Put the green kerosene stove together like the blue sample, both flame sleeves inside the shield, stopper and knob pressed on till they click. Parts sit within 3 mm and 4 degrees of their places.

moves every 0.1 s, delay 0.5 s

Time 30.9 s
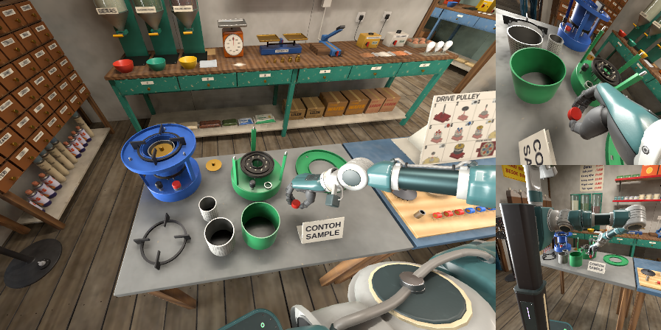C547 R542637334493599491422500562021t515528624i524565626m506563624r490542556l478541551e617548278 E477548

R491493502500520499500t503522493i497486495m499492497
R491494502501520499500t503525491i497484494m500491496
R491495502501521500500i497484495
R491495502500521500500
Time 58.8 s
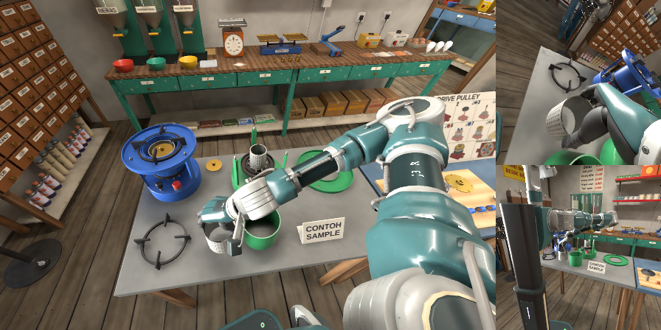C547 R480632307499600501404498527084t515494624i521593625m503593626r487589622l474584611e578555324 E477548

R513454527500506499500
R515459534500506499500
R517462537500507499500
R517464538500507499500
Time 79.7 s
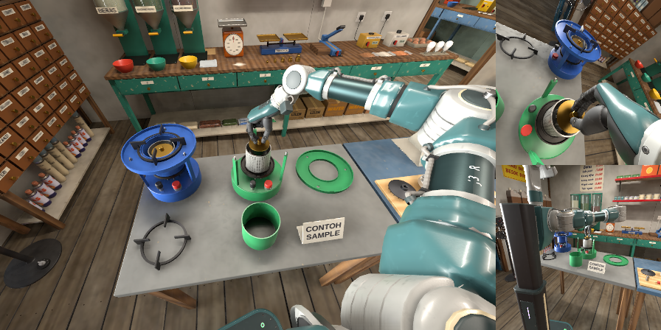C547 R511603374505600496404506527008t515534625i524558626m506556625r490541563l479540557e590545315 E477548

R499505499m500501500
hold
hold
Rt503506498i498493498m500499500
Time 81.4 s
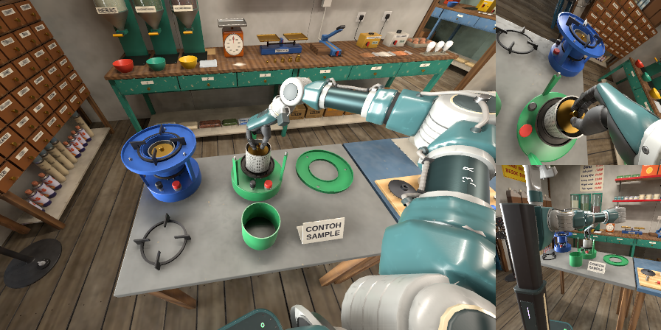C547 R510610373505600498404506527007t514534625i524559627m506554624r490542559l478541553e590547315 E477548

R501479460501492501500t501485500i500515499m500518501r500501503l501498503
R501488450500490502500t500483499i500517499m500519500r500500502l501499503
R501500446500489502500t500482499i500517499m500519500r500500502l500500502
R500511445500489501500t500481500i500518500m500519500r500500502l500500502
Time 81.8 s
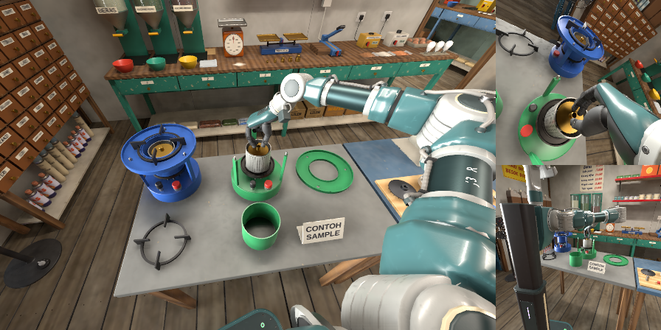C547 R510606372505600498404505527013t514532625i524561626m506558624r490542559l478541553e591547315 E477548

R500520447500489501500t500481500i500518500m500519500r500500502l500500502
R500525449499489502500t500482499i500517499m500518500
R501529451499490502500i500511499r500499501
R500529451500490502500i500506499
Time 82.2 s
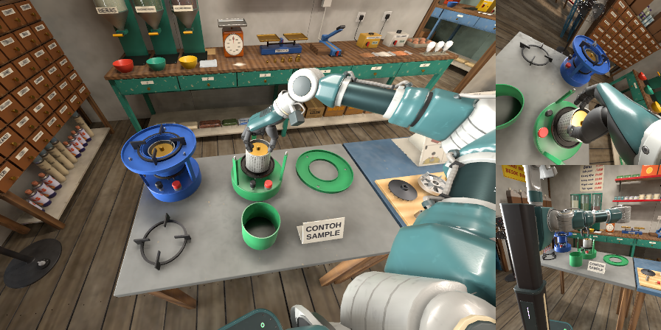C547 R511598356503600500401503515049t515515624i523580625m506579625r490542562l479539557e598545308 E477548

R500528456500491501500m500502500
R500527464500492501500r500499501
R500524474499495501500
R499518482499497501500
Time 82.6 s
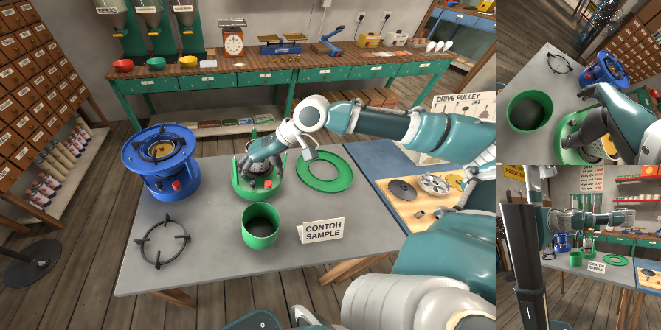C547 R511607335501600501400501500096t515491624i524602625m506602625r490542564l479538559e605550301 E477548

R499510490
R499504495500499500500
R500501498
hold
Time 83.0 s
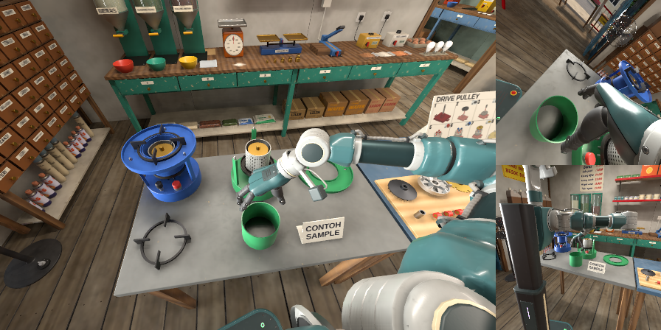C547 R511619319500600501401500487096t515488623i524606624m506606625r490541565l479539559e609554296 E477548

hold
Rt500499500i500501500
Rt500493497i499508496m500505498r500499505l500500502
Rt499485492i498515491m499513492r498509529l501500515
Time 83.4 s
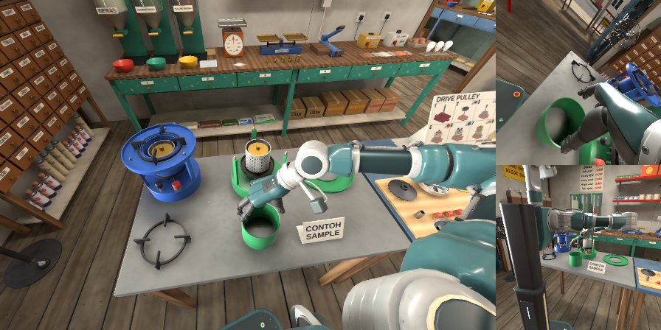C547 R511623316499600500401499486096t515488623i524606624m506606625r490541566l479539559e609555295 E477548

Rt500480487i498520486m498520486r496544548l497521541
Rt502482486i499520485m498519486r494575538l492563539
Ri499512488m499513490r498575514l489584510
Rt501495495l493564489
Rt498499498r503518493l498531480
Rt499500499r502512494l500509490
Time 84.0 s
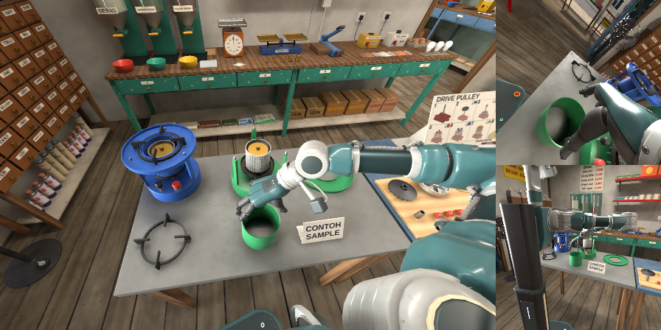C547 R511623316499600500401499485096t514478618i522613621m506614621r490542583l479537568e609555295 E477548

R499504499t499504504i500495504m500494504r501501501l502499501
R499513499e498499504
R499522499t500504504i500496504m500495504r500496504e496500507
R499528499501500500500t500503503m500499501e496501508
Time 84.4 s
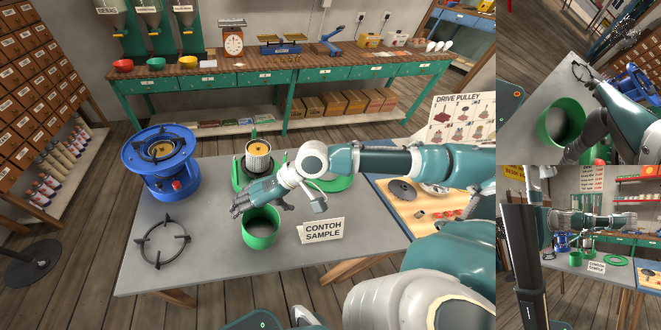C547 R511623316499600500401499485096t516464607i521629607m504630609r486621610l469619591e609555295 E477548

R499528499t500508505i500496502m500498501
R499521498t500500501i500498502m500498502
R500512498t500505502i500496502m500498501
Rt501516507i500490505m500495502
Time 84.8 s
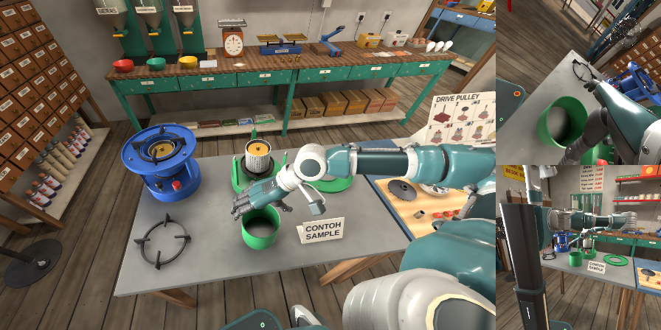C547 R511625316499600500401499485096t515466609i521626610m504626611r488625609l470620589e608555296 E477548

Rt500502501i500499501m500499500
Rt500506503i500497502m500498501r500497502l501498502
Rt500499500i500501500r500494504l501496504
Rt500493496i500504498m500502500r500500499l500501499
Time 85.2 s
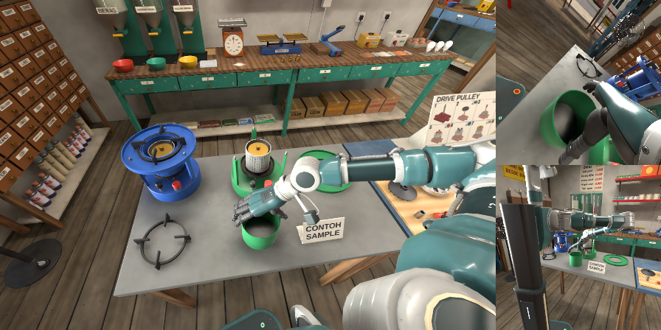C547 R511637316499600501401499485096t515471613i521623613m504623614r488624611l471619590e606555300 E477548

hold
R499500498r500504497
Rl500501499
Rt500504503i500493505m500495504r500495504l501494506
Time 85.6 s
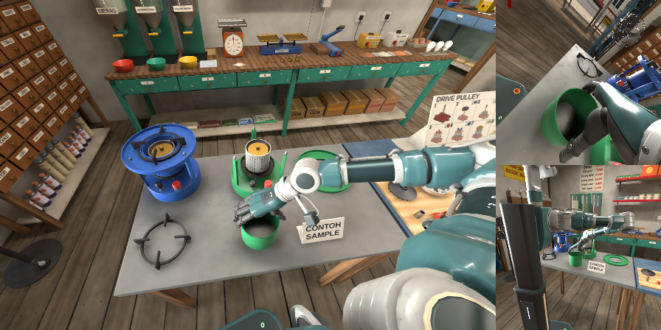C547 R511637316499600501401499485096t515478617i521619615m504621615r488623612l471618591e606556300 E477548

Rt500509506i500488508m500489508r500489508l501489510
Rt500510506i500487508m500488508r500488508l501488510
Rt500508504i500489506m500487507r500488507l500490508
Rt500500501i500501499m500497502r500495503l500496503
Rt500498498i500496501m500499499r500496502l500498501
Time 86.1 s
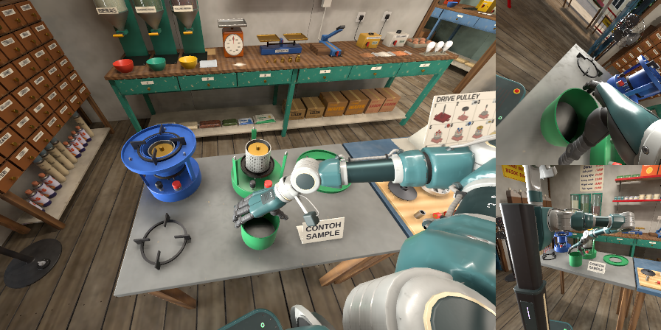C547 R511637316499600501401499485096t515471613i521623613m504623615r488624610l471620590e606556300 E477548

Rt500505501i500494502m500499499
Rt500511503i500490503m500497499
Rt500510504i500492503m500496501
Rt500510503i500489504m500493502r500497501l500498501
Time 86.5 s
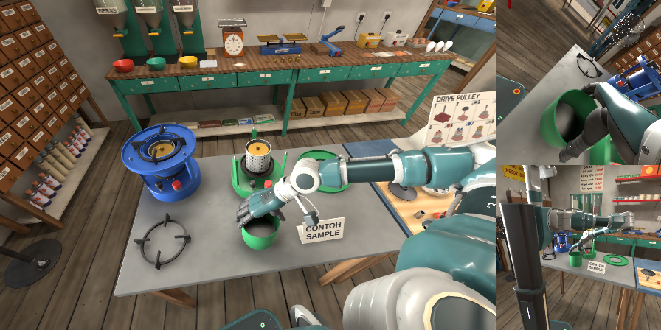C547 R511637316499600501401499485096t515478618i521614620m504613622r488613618l472609599e606556300 E477548

Rt500508502m500492502r500498501
Rm500492502
Rt497507502r500498501
hold
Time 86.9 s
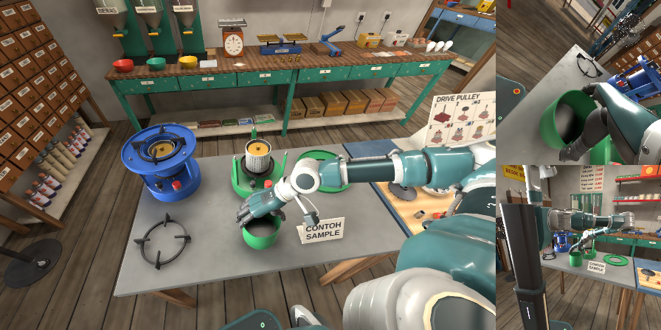C547 R511637316499600501401499485096t515480618i521611621m504612622r488608621l472605601e606556300 E477548

R499497499i499488504r500497501
R499492499
R499486499
R499481498
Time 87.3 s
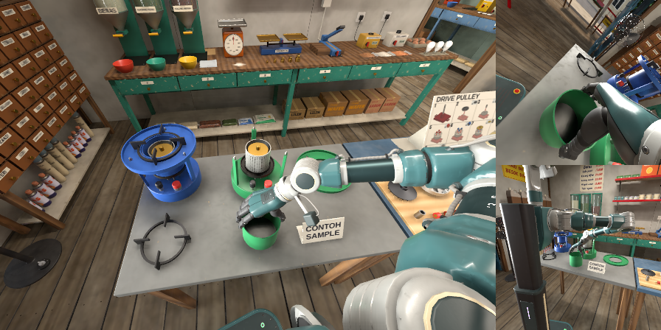C547 R511637316499600501401499485096t517482619i521612621m504611622r488608621l472604602e606556300 E477548

R499481499
R499485499t497507502r501497501
R499491499
hold
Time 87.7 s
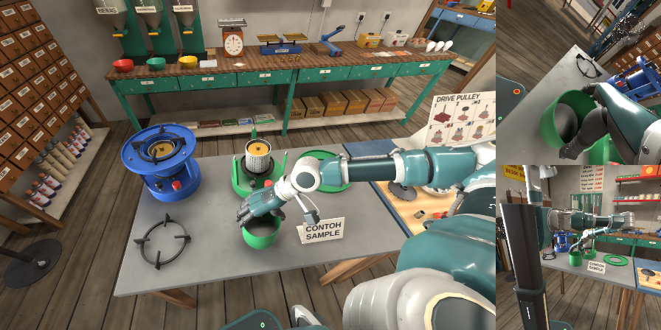C547 R511636316499600501401499485096t516481619i521611621m504611623r487608621l472603602e606555299 E477548

hold
hold
hold
hold
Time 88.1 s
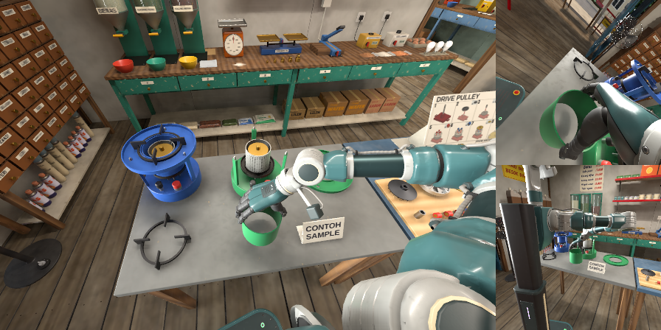C547 R511629316499600501401499485096t516481619i521611621m504611623r487607621l472603602e608555297 E477548

R500491503500502500500
R499481509500504500500t496507502r501497501
R499470515500507500500
R498463519500509500500
R498458523500510500500
R498454524500511499500t498508502i499490504
R498453525500511499500
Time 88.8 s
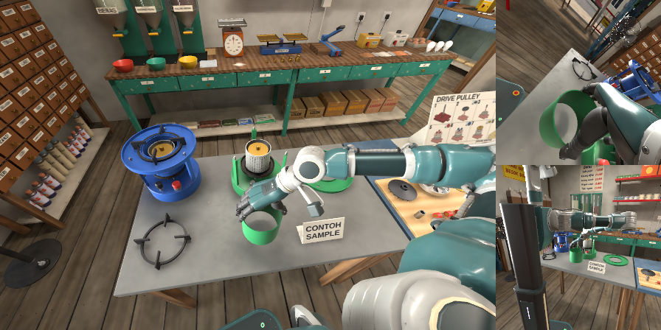C547 R511626317499600501401499487096t515481619i521611621m504611623r488607621l472603602e608554297 E477548

R498453525501511499500
R498453525500511500500t499507501e496488505
R499454527500512500500e494486507
R498458532500514500500
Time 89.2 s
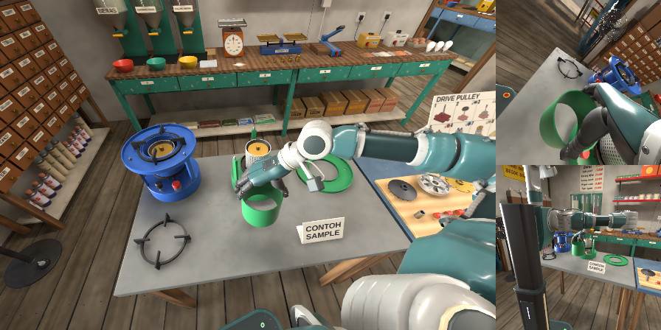C547 R511611326499600500400499500096t514480619i521611621m504610623r488607622l472603602e609553295 E477548

R498465536500516499500
R497474540500518499500
R497483542501519500500
R498490542501519500500
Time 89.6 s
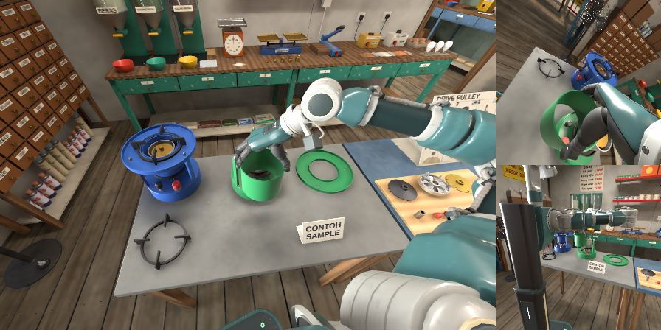C547 R510592337499600500401499516096t514481619i521612621m504610623r488607622l472603602e607549298 E477548

R498496541501518500500
R498510537501516500500e487494512
R498526530501513500500
R499541517501508499500
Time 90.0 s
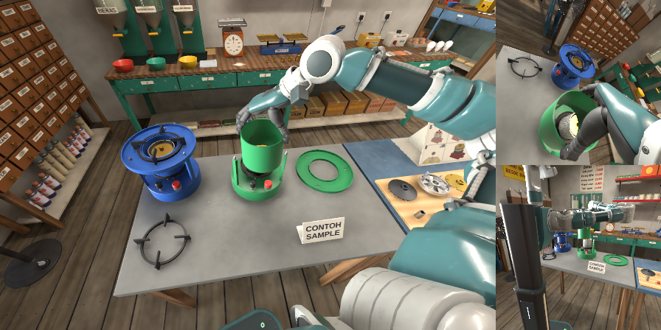C547 R510579353500600499408500539096t515481619i521612621m504610623r488607622l472603602e602543303 E477548

R500549505
R500547498
R500540497
R499528497e500505501
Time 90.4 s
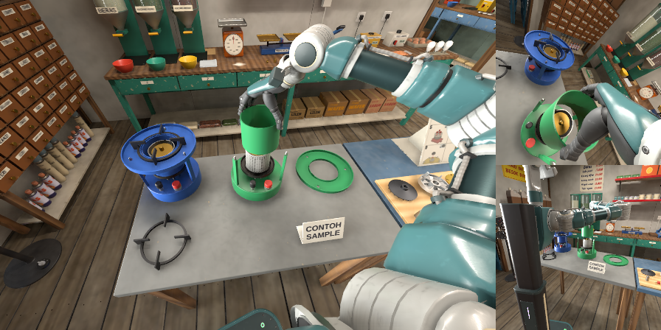C547 R509580369500600500420500560096t515481619i521612621m504610623r488607622l472603602e596540308 E477548

R499518498500500500500
R499508498t499506502i498489503m501493502r500497501
hold
hold
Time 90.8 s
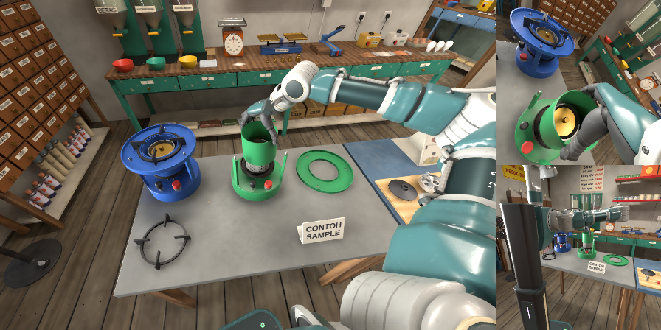C547 R509596372500600500423500564096t515481619i521612621m504610623r488607622l472603602e595544310 E477548

hold
hold
R499502498500500502500
R498505498501500503500
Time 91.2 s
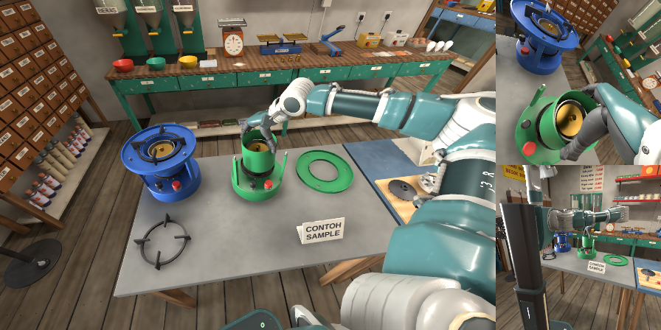C547 R509606372500600500423500564096t515480619i521611622m504610623r488607622l472603602e595546311 E477548

R499508498501500503500
R499509498
R499508498
R499505498
R499502498
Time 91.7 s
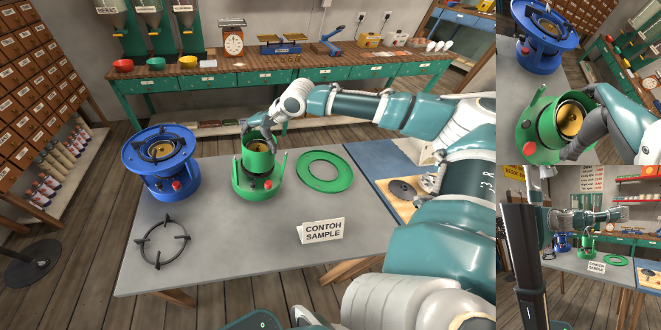C547 R509606372499600500423500564096t515480619i521610621m504609624r487606622l472603602e595546311 E477548

Rt498508502i500491503m501494501
hold
hold
hold
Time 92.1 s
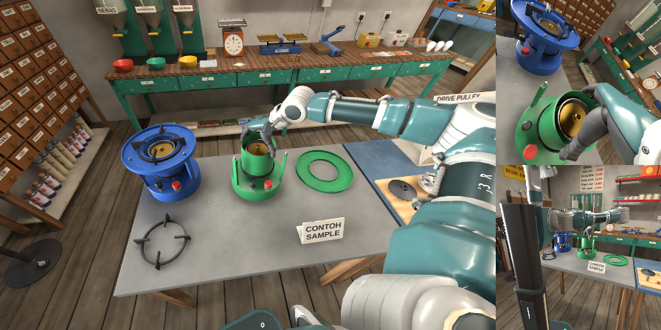C547 R509610372497600501423497564096t515480619i520610622m504609624r487606622l472603602e595548310 E477548

Rt500504502i499496502m500497501r500499500
R499499499500499500500t500499500i499500500m500499500r500499500
Rt500499499i500500499m500501499r500501500l500501499
R499497499500501500500t498499499i500501499m500502499r500502499l500502499
R500489498t500499499i500502499m500502499r500503499l500503498
R502479498t502497498i500503498m500503498r500503498l500504498
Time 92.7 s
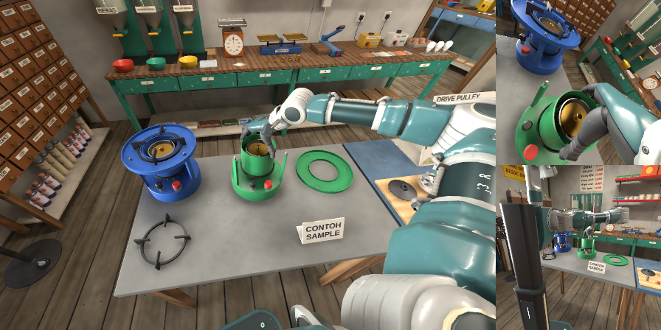C547 R509611372497600501423497564096t516480619i521610621m505610624r488606622l472603602e595548311 E477548

R511472497500503500500t500493496i500507495m500509493r500511493l500510492
R522470496500507500500t496496497r500511493l500510492
R537479493500512500500t498498499r500509494l500508493
R547490492500515500500r500504497
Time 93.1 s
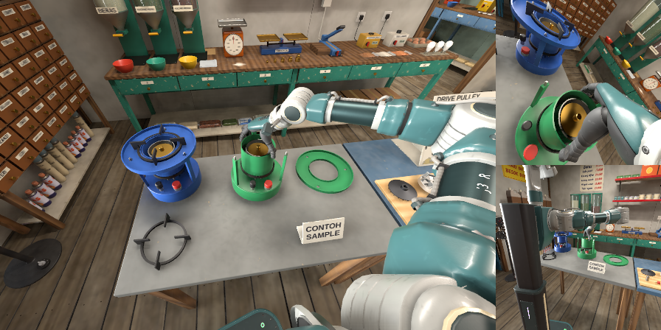C547 R509610372497600501423497564096t515478618i521612620m504612623r487608621l472605601e595548311 E477548

R552501492500517499500r500502498
R551507492500516499500t501500500
R548515492499515499500
R546522492499515499500
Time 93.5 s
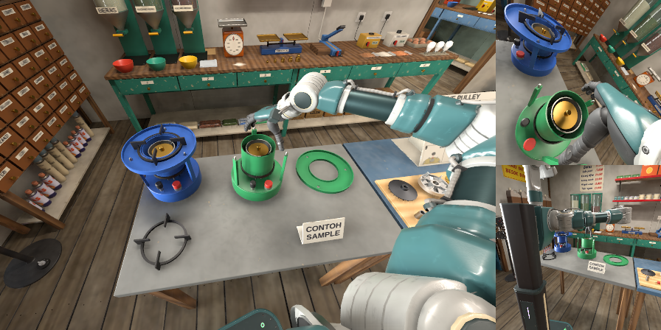C547 R515599371497600501427497569096t514473614i521619616m504620617r487619615l472615594e599547307 E477548

R543529493500514499500
R541532493500513499500
R540533493500513499500e508510475
R540534494500513499500e507511478
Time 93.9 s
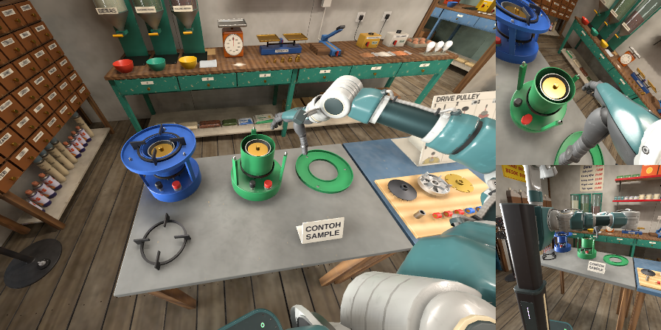C547 R536600369497600502445497584096t515473615i521620615m504621616r487621612l472617592e610551293 E477548

R539533494500513500500
R540534493500513500500
R540534493500513499500
R539533494500512499500
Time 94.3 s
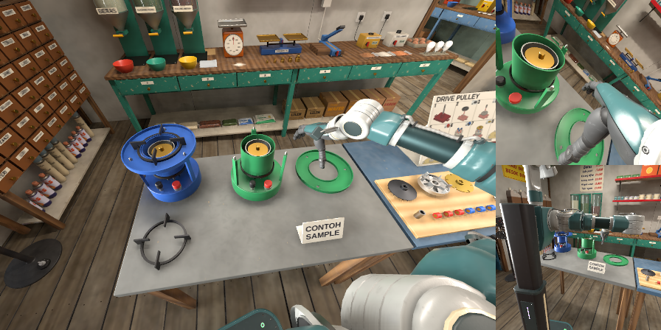C547 R554612367499600501463498593096t515473615i521620615m504621616r487621612l472617592e616556281 E477548

R532532495500510499500
R524529495500508500500
R515522497500505500500
R509515498500503499500
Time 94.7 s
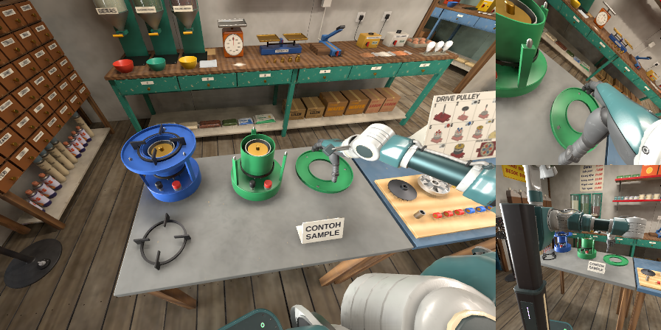C547 R569625365499600501479498598096t515473615i521620615m504621616r487621612l472617592e619559272 E477548

R503507498
hold
hold
hold
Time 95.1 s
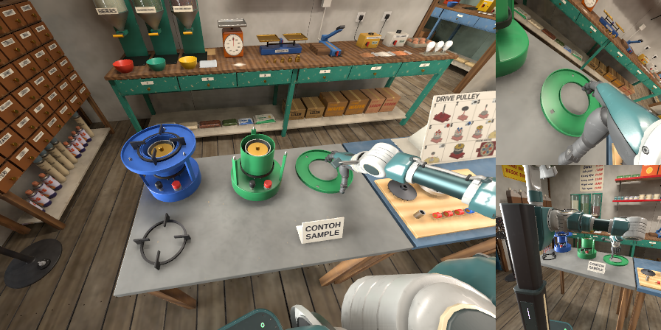C547 R584639363499600501494499600096t515473615i521620615m504621616r487621612l472617592e620559270 E477548

Rl500500501
Rt500502501i500498502m500499501r500498501
Rt500506504i501494505m500496504r500482504l500493506
Rt501510507i502489508m501491507r501437494l503459514
Rt502512507i502488507m502487508r502425469l507429496
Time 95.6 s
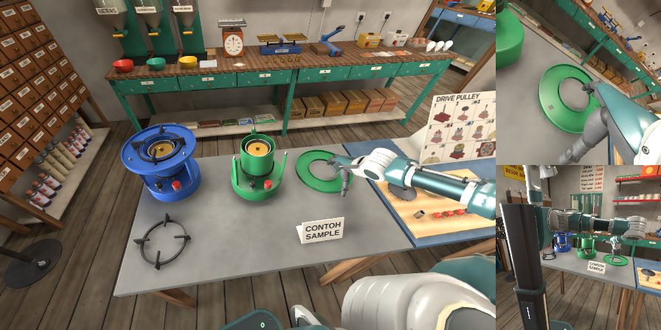C547 R585642363500600501496499600096t515473615i521620615m504621616r487621612l472617592e620559270 E477548

Rt500510505m502489506r502442451l507432466
Rt499506502r502477463l503461455
Rr501495481l502491469
hold
Rr500500496l500501497
